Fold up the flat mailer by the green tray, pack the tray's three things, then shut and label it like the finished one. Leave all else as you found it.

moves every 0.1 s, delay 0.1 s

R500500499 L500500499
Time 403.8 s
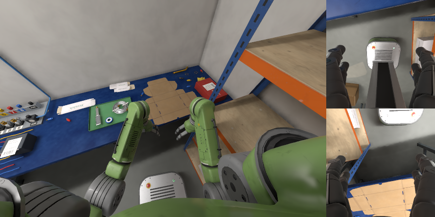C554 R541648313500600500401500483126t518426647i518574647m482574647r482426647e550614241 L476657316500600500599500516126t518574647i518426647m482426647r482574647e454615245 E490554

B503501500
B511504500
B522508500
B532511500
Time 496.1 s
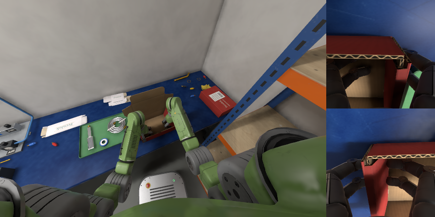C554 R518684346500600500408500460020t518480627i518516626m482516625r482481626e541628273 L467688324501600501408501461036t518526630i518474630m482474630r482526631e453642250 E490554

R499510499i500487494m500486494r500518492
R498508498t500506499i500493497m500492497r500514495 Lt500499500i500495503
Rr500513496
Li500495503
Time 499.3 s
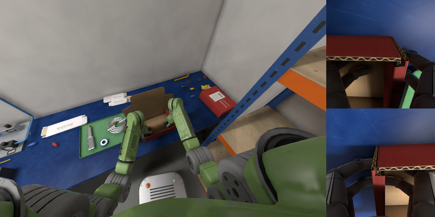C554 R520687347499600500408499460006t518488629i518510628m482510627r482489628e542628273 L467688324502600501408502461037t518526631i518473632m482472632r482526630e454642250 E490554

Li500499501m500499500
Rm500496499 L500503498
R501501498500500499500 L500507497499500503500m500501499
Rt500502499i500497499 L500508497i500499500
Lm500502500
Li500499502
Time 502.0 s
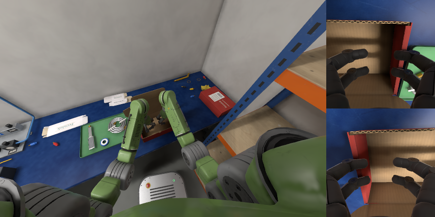C553 R509672349502600502408503460041t518472628i518528630m482529630r482472629e537625280 L471672333498600500408498460042t518528628i518471631m482471631r482528629e457632262 E490554

R501513499t500498505 Lt500501506
Rr500497502 Lr500503503
R503500500t500498506r500497502 L498502498t500501506
R506479500r500497502 L496483497t500501507
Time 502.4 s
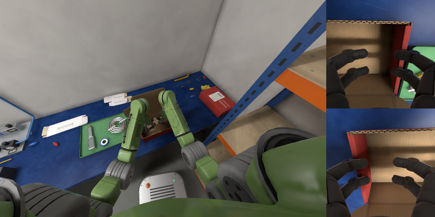C553 R509671349502600501408503460041t518472630i518528630m482529630r482471631e537625279 L471671332498600499408497461041t518528630i518471631m482471631r482529631e457631261 E490554

R518466504501500503500t500498504r500499501 L485473495503502498500
R533467506504500504500t500500499r500501499 L470473490506506500500t500500499r500500499
R544474507505500503500t500501497 L459482484506508501500t500499497r500499499
R547479509505500502500 L455489484506508501500t500499496
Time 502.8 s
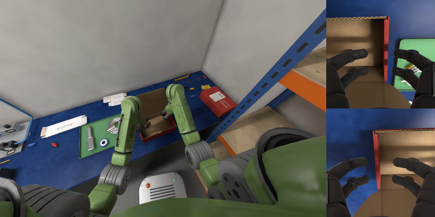C554 R522658350498600505408500460042t518470632i518529630m482529630r482470631e542620276 L459661327498600505405500467042t518529633i518471631m482471631r482530631e453628253 E490554

R548483512505500502500 L454494487505508502500
R547485513505500502500 L454496488505508502500
R535489509504500501500 L454495488505508502500
R516495503 L454494487505509503500
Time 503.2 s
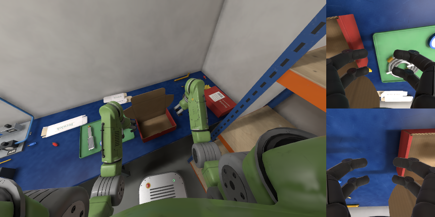C554 R540652356494599512408499460042t518471631i518529630m482529630r482471630e547619276 L440659322498599514402501479042t518529631i518471631m482471631r482530631e450630244 E490554

L465496489504506503500
L484499494
hold
hold
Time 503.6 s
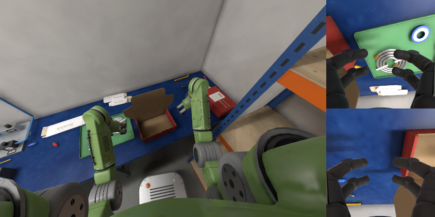C554 R541652356495599513408500460042t518471631i518529630m482529630r482471630e548619277 L431658320497598517401500485042t518529631i518471631m482471631r482530631e450630242 E491554

L501500500500500500500
hold
hold
R500499498
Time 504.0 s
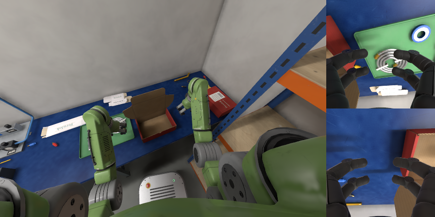C554 R541652356495599513408500460042t518471631i518529630m482529630r482471630e548619276 L430658320497598517401500485042t518529631i518471631m482471631r482530631e449630242 E490554

hold
R501500499
hold
hold
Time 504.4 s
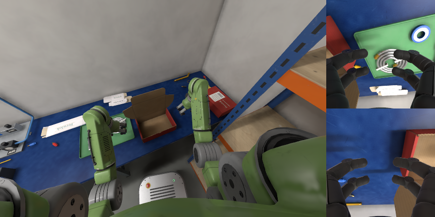C554 R542652356495599513408500460042t518471631i518529630m482529630r482471630e548619276 L431658320497598517401500485042t518529631i518471631m482471631r482530631e449630242 E490554

Lt500501500i500499500m500499500
Lt500512506i500489507m500489507r500510507
Lt500535509i500464511m500464511r500536511
Lt500558502i500440503m500440503r500560503
Lt500555493i500444494m500444494r500556494
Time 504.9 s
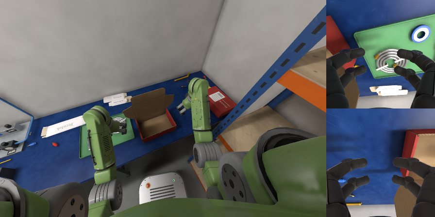C554 R542652356495599513408500460042t518471631i518529630m482529630r482471630e548619276 L431658320497598517401500485067t518542637i518459638m482459638r482541638e449630242 E490554

L500499499t500536489i500459486m500459486r500540486
Lt500518490r500519489
hold
hold
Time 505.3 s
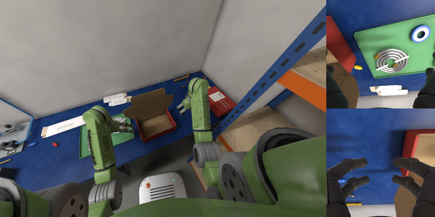C554 R542652356495599513408500460042t518471631i518529630m482529630r482471630e548619276 L431658320497598517401500485126t518597629i518400630m482400630r482599631e449630242 E490554

Ri500501501m500501501r500500501
Rt500489506i500512507m500512507r500489507
Rt500466509i500537512m500537512r500464512
Rt500444502i500560503m500560503r500440503
Rt500445492i500556493m500556493r500444493
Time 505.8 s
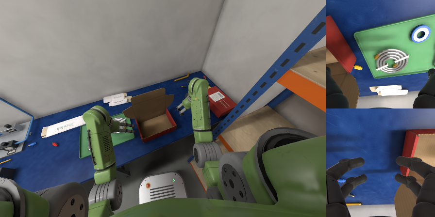C554 R542652356495599513408500460067t518459637i518541638m482541638r482459638e548619276 L431658320497598517401500485126t518600627i518398629m482398629r482601630e449630242 E490554

Rt500463489i500540486m500540486r500460486
Rt500481490
hold
Ri500503498r500497498
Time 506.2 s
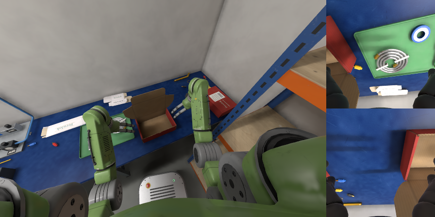C554 R542652356495599513408500460126t518401628i518601630m482601630r482399630e548619276 L431658320497598517401500485126t518600627i518398629m482398629r482601630e449630242 E490554

Rt500504504i500496503m500496503r500504503 L499500501499502500500t500496503i500504502m500504502r500496502
Rt500510509i500489507m500489507r500511507 L495501508498508500500t500495505i500506504m500506504r500494504
Rt500512511i500487508m500487508r500513508 L490502515497513501500t500495505i500506504r500494504
Rt500513510i500489507m500488507r500512507 L488504518496516501500t500495504i500506503m500506503r500495502
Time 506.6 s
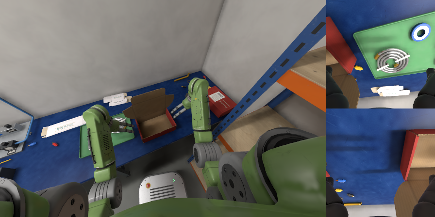C554 R542652356495599513408500460126t518406634i518595634m482595634r482405634e548619277 L429658323498599515400499493126t518597631i518403632m482402632r482596632e448628247 E490554

Rt500513509i500490507m500490507r500510507 L489503518496516501500t500496502i500506503m500505503r500495503
Rt500513508i500488508m500488508r500512508 L489503518496516501500t500488507i500518510m500518510r500483509
Rt500511505i500487508m500488507r500512507 L488503518496516501500t500499500i500502501m500502501r500498501
Rt500509503i500486506m500487506r500513506 L488503518496516501500t500494504i500512506m500512506r500489506
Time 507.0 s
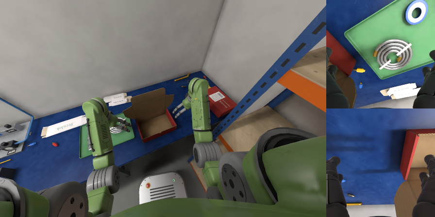C554 R542652356495599513408500460126t518420644i518584641m482584641r482416641e548619276 L425660330500600509401498514126t518591635i518411636m482409636r482589637e445625255 E490554

Rt500506501i500487503m500488503r500512503 L489504518496516501500t500505498i500493496m500494496r500508496
Ri500489502m500491502r500509502 L488508520496516501500t500503499r500507496
Rt500502500i500489500m500489501r500511501 L487514521497514501500r500508495
Rt500503500i500488500m500488500r500512500 L487525520498509501500m500496498
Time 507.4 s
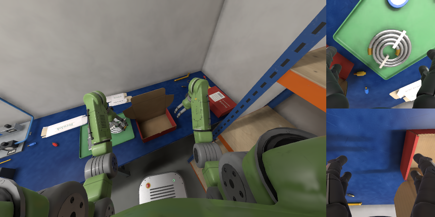C554 R542652356495599513408500460122t518430647i518568647m482569647r482431646e548619276 L419663338500600502408499538126t518591636i518412637m482412637r482589637e441621266 E490554

Rt500506500i500489500m500488500r500512500 L489532516499505501500
Rt500510500i500489500m500489500r500511500 L494521509
Rt500510500i500489500m500489500r500512500
Rt500509500i500489500m500488500r500512500
